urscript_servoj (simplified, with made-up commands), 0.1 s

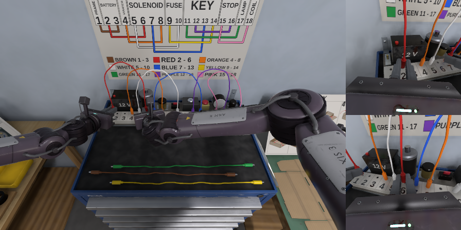R joints 85 7 -116 82 -9 -53 -61, 653 116 81, 88 27 -38, 30 -96 1, 11. L joints 87 64 -122 101 14 -22 -90, 653 260 83, 89 -24 -38, -26 -97 0, 11. Torso joints 831. Base. Head 0 46. Camera 138 5 584, 70 0 -72, 0 -100 0
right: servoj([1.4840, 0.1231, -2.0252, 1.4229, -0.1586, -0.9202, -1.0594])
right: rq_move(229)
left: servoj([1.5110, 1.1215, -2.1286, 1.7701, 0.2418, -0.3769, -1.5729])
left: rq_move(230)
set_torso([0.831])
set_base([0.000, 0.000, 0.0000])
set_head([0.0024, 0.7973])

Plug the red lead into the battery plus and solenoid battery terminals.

right: servoj([1.4733, 0.0975, -2.0404, 1.3555, -0.1386, -0.8763, -1.0683])
right: rq_move(255)
left: servoj([1.4904, 1.0758, -2.1174, 1.7104, 0.2427, -0.3676, -1.5523])
left: rq_move(254)
set_base([0.000, 0.000, 0.0001])
